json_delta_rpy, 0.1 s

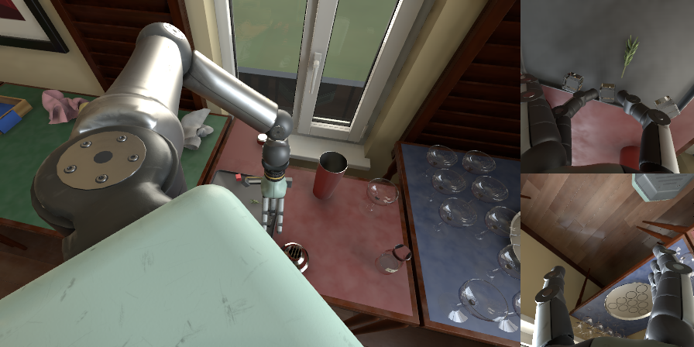R 424 -541 1082, 0 0 -100, 0 100 0, 126, tips 0 -75 145, 23 74 147, 0 74 147, -23 74 147. L 374 346 766, -9 -10 -99, 65 75 -13, 28, tips 0 24 145, 23 -99 132, 0 -22 147, -23 -100 131. Base. Head 52 53. Camera 100 58 1477, 37 47 -80, 79 -62 0

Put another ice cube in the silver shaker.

{"left": {"grip": 0.15, "thumb": {"thumb_x": 0.0, "thumb_y": -1.1, "thumb_z": 0.0}, "middle": {"middle_x": 0.0, "middle_y": 1.1, "middle_z": 0.0}}}
